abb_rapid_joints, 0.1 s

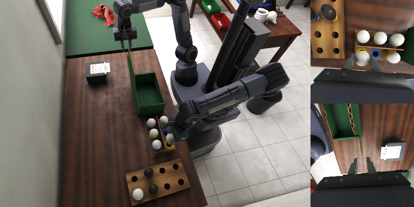R joints -11 13 4 78 -20 95 -66, 434 -225 240, -1 0 -100, 99 -17 -1, 25. L joints -18 -1 -20 114 -22 56 -2, 388 279 104, 21 -3 -98, -16 -99 0, 44. Torso joints 353. Camera 636 579 944, -25 -50 -83, -92 38 5
T_ROB_R: MoveAbsJ [-10.8,12.6,4.2,77.8,-20.2,94.9,-65.9], vmax, fine, tool0;
T_ROB_R: g_MoveTo 25.0;
T_ROB_L: MoveAbsJ [-18.5,-1.1,-20.4,114.2,-21.8,55.7,-2.4], vmax, fine, tool0;
T_ROB_L: g_MoveTo 43.6;
Set_torso [352.8];

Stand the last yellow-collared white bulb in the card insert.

T_ROB_R: MoveAbsJ [-10.8,12.5,4.2,77.9,-20.2,94.9,-65.9], vmax, fine, tool0;
T_ROB_L: MoveAbsJ [-18.1,-0.6,-20.7,115.0,-21.7,54.3,-2.6], vmax, fine, tool0;
T_ROB_L: g_MoveTo 41.1;
